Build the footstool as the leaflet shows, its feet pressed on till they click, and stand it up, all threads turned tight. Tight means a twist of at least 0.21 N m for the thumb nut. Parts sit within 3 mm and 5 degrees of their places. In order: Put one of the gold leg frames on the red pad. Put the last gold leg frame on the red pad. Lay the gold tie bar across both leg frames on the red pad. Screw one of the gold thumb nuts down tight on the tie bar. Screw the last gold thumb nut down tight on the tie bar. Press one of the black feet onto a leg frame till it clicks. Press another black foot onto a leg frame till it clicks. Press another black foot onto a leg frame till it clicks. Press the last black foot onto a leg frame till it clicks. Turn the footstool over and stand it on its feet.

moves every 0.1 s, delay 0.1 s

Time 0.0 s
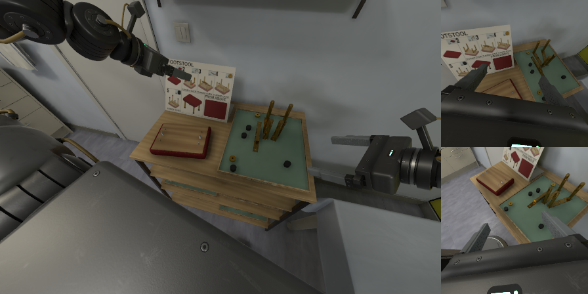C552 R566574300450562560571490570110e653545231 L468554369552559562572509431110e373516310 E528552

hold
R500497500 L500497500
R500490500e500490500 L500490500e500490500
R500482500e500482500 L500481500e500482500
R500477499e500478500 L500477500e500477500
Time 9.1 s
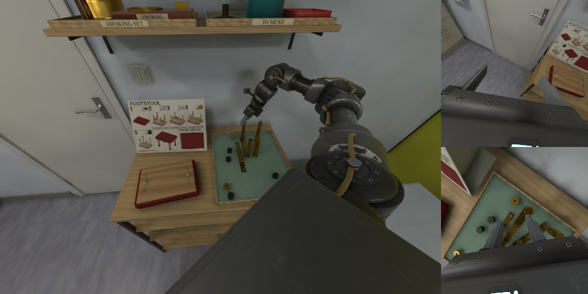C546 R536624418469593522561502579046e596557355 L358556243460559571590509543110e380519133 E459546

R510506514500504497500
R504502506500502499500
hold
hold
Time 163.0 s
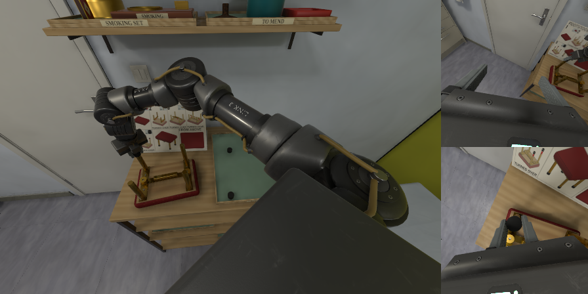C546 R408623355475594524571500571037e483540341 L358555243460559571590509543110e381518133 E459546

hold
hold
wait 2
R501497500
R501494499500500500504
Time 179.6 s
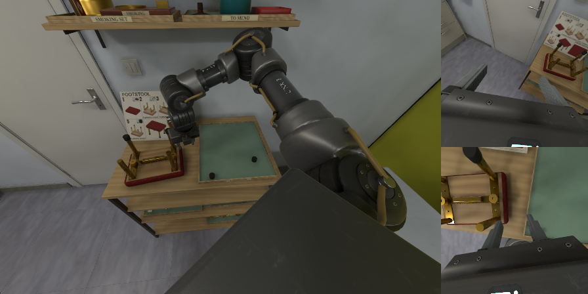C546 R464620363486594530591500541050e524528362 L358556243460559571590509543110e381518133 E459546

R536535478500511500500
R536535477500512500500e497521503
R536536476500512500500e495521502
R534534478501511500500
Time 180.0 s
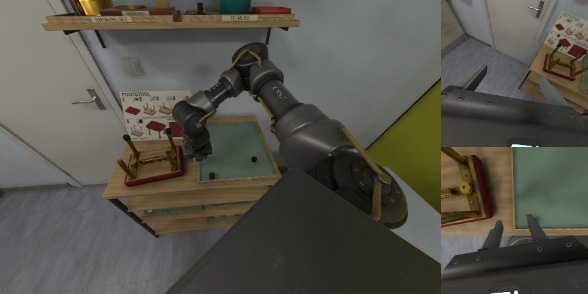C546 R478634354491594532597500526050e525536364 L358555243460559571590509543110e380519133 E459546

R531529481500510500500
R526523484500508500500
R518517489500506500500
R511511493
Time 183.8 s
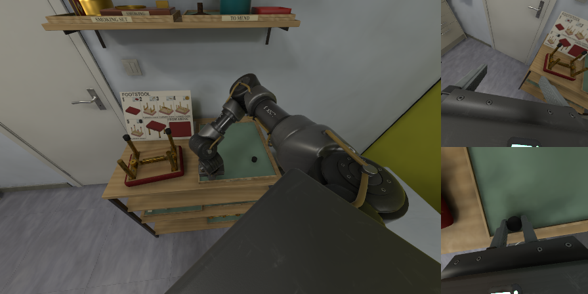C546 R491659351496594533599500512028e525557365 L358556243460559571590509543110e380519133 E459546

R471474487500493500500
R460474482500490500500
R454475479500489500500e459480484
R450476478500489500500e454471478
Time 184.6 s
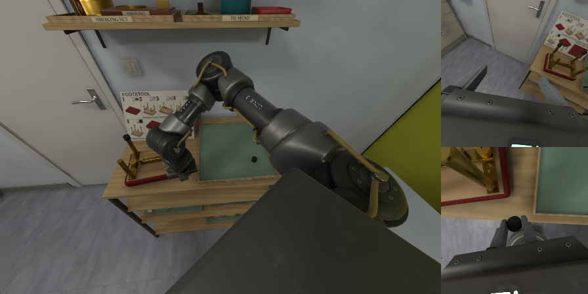C546 R460639337488594531593500536028e499539353 L358556243460559571590509543110e381518133 E459546

R449477491500488501500
R449478499500488500500
R448478506500488500500
R446478512499488501500
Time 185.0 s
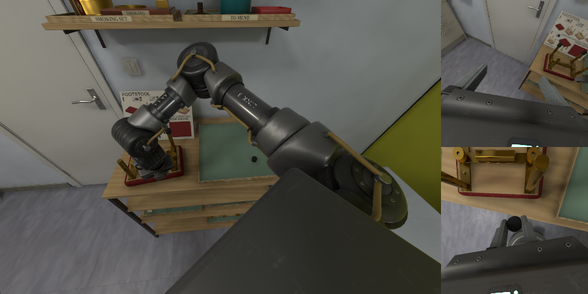C546 R439630333483594529586500552028e490533345 L358555243460559571590509543110e381518133 E459546

R446478514500488501500
R446478516500488501500
R447478515500488501500
R451482514500489501500
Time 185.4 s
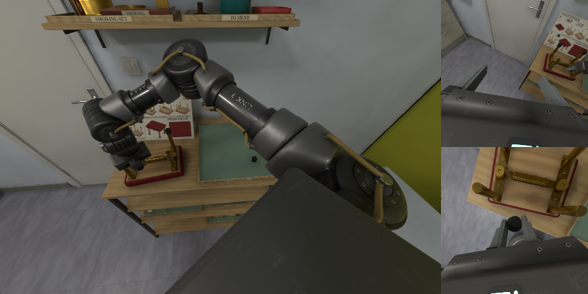C546 R416621337478594525576500565028e483530339 L358555243460559571590509543110e381518133 E459546

R456487512501490501500
R467495510501493500500
R477500507501495500500
R488505505
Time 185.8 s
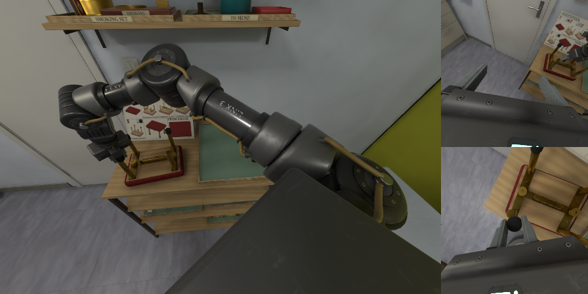C546 R399615342475594522566500575028e475531329 L358555243460559571590509543110e381518133 E459546

R495506502500499501500
R500504501
hold
hold
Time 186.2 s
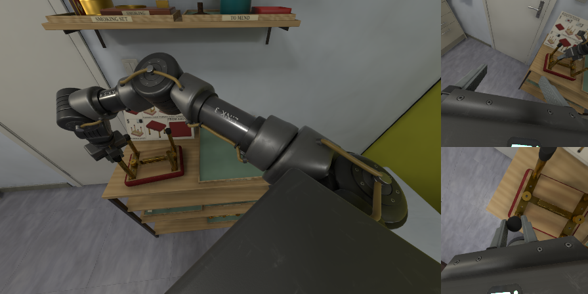C546 R395617343474594521564500577028e473534327 L358555243460559571590509543110e381518133 E459546

hold
hold
R500502500500500499500
R500504500
R500505500
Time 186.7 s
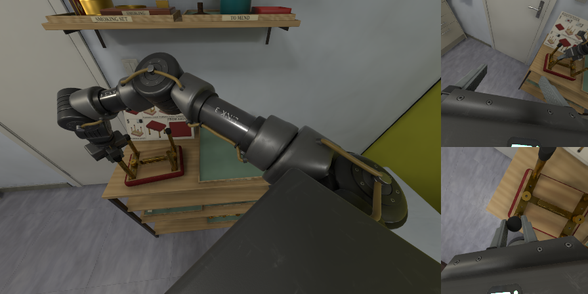C546 R395617344474594521564500577028e472534327 L358555243460559571590509543110e381518133 E459546

R500505500
R500506500
R501506500
R501506500
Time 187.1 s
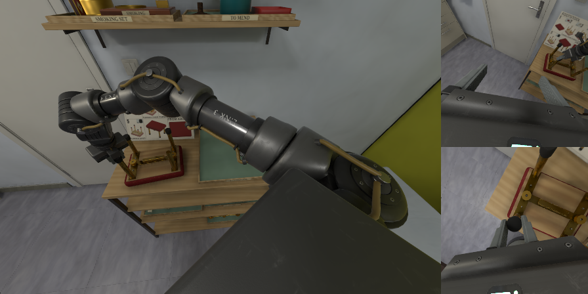C546 R395619343475594521564500577028e472536326 L358555243460559571590509543110e381518133 E459546

R500506500
R500506500
R500506500
R500506500
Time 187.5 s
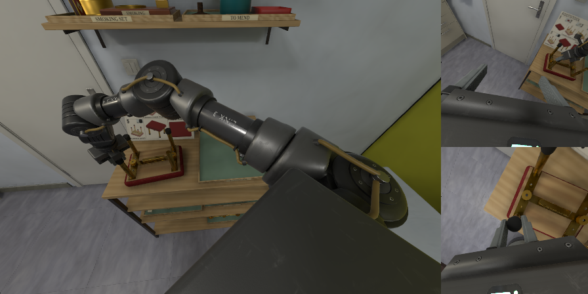C546 R395622343474594521564500577028e472537326 L358555243460559571590509543110e381518133 E459546

R500505500
R500500500
hold
R500500500
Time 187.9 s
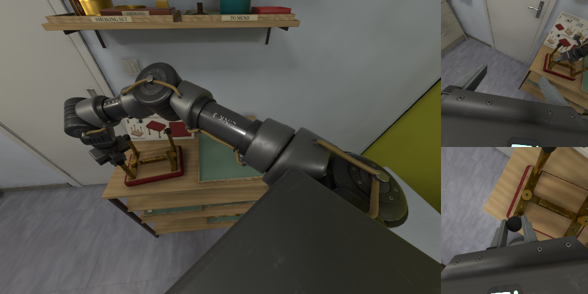C546 R395623344474594522564500577028e471538327 L358555243460559571590509543110e380518133 E459546

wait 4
R500502500
R500504500
R500507500
R500509500
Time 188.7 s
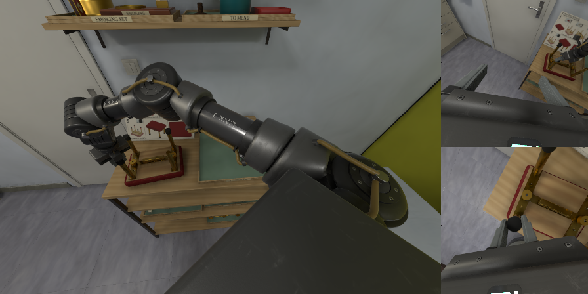C546 R395623344474594522564500577028e471538327 L358555243460559571590509543110e380518133 E459546

R500511500
R500514500
R501516500
R500518500
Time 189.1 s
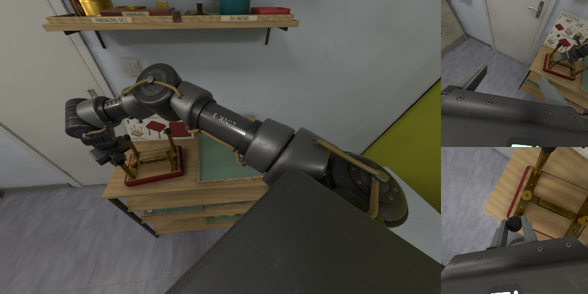C546 R394624344473594522564500577028e471539327 L358555243460558571590509543110e380519134 E459546

R500520500
R499502501499500499500
hold
R499502501
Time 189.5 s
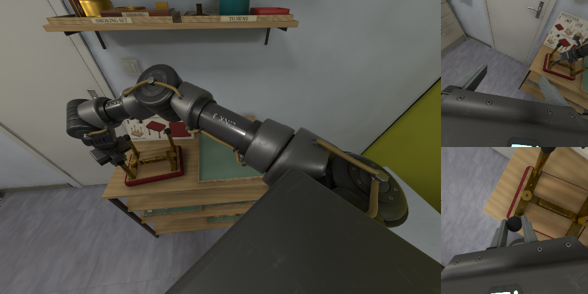C546 R394623344473594523564500577028e471539328 L358555243460558571590509543110e380519134 E459546

hold
hold
hold
R501501500499499499500
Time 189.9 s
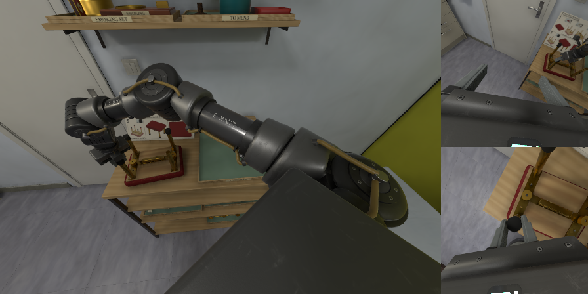C546 R395623344474594522564500576028e471539327 L358555243460558571590509543110e380518133 E459546

R501500499
hold
hold
hold
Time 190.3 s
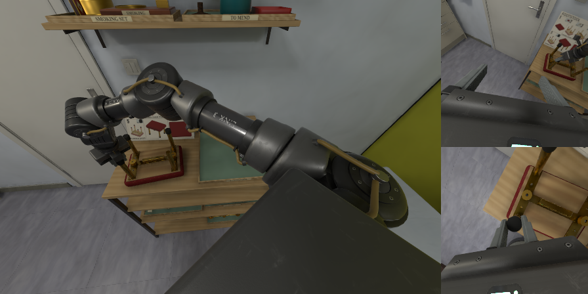C546 R395623344474594522564500577028e472538327 L358555243460559571590509543110e381518133 E459546

hold
R501500500500500499518
hold
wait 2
R500499500
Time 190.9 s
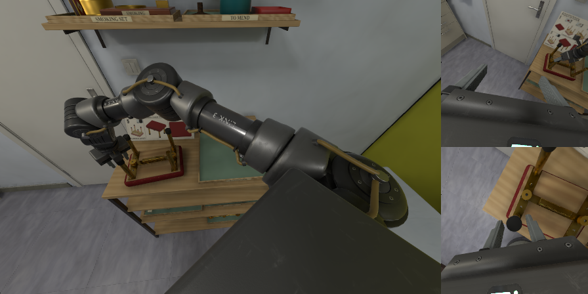C546 R395623344475594522564500577046e471539327 L358555243460559571590509543110e381518133 E459546

hold
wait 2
R501497500
R501493500500500500503
R504487501500501500500
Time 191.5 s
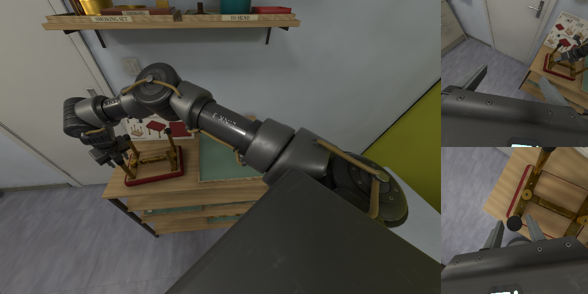C546 R395623343475594522564499577046e471538326 L358555243460559571590509543110e381518133 E459546

R510483502
R520482504500503500500
R532484506500504500500
R544490508499505500500
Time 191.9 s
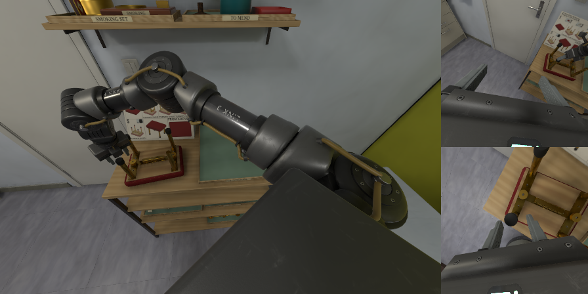C546 R399617344475594522565499576049e475533330 L358555243460559571590509543110e381518133 E459546

R553495511499506500500
R558499512500507500500
R559500511500507500500e544489531
R560500511500506499500
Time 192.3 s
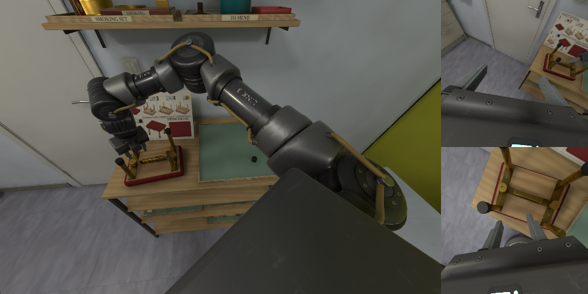C546 R419614348476594524571500570049e491527344 L358555243460559571590509543110e380518133 E459546

R560500511499506499500
R559501511499506499500
R560501512500507500500
R560501512500507500500
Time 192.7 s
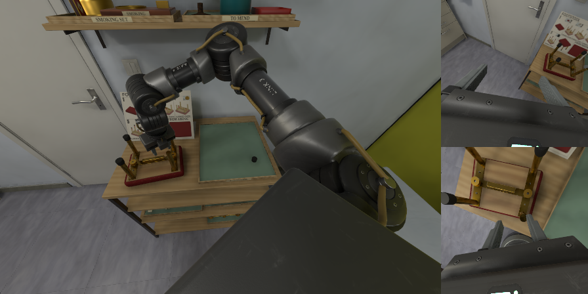C546 R443614353479594526577500564049e510525355 L358556243460559571590509543110e381519133 E459546

R561500511500507499500e549495514
R559500511499506499500e550496511
R558501511499506499500e551498509
R559504511500507500500
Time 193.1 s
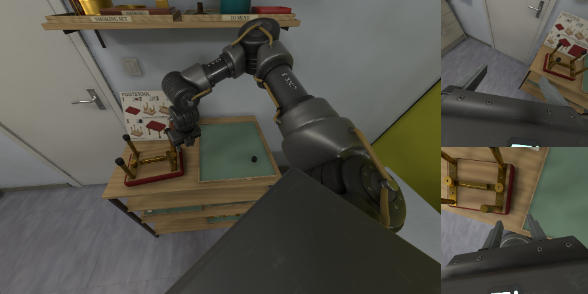C546 R467614358481594528583500556049e530523362 L358555243460559571590509543110e380518133 E459546

R558507511500507500500
R557512511500506499500
R555517510500506499500
R553522510500506500500
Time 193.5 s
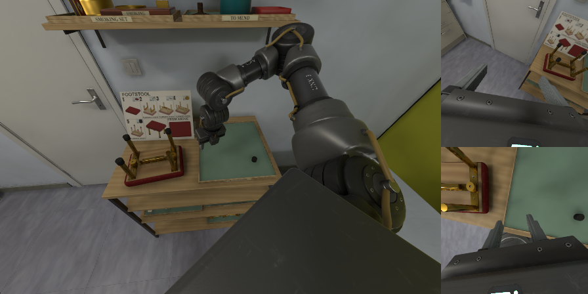C546 R491617362484594529588500548049e552526365 L358555243460559571590509543110e380519133 E459546

R553526510500507500500e552523496
R552527510500507500500
R552528509500506500500
R552528509500506500500
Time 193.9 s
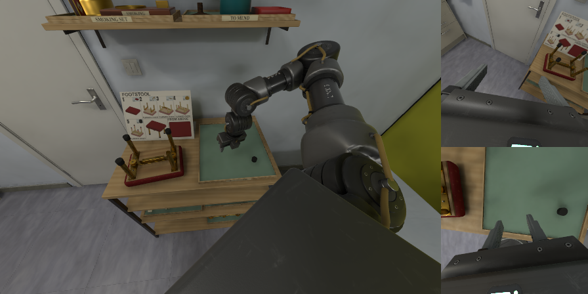C546 R512627366486594531592501540049e574536363 L358556243460559571590509543110e380519133 E459546

R552527510500506500500
R552527510500507500500e554529474
R551527509500506500500e550528470 Le500501500
R546524508500506499500
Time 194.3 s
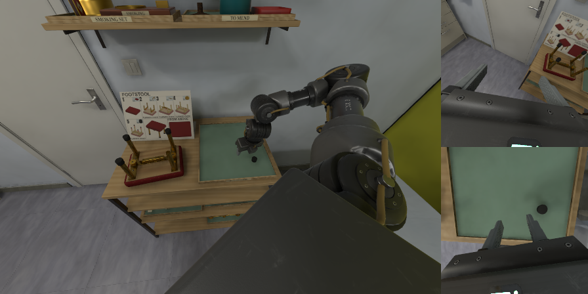C546 R533638370489594531595501532049e597547355 L358555243460559571590509543110e380518133 E459546

R538519507500505500500
R526513505
R516508503501502500500
R507503502
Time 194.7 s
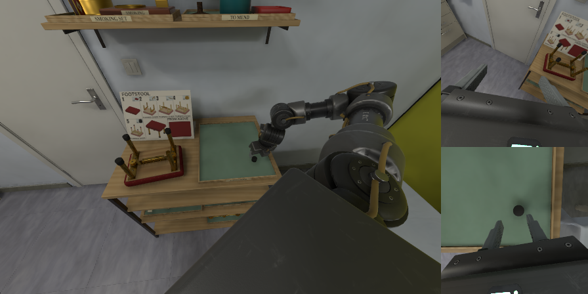C546 R549646373491594532597501526049e611554345 L358555243460559571590509543110e380518133 E459546

hold
hold
hold
R499505501
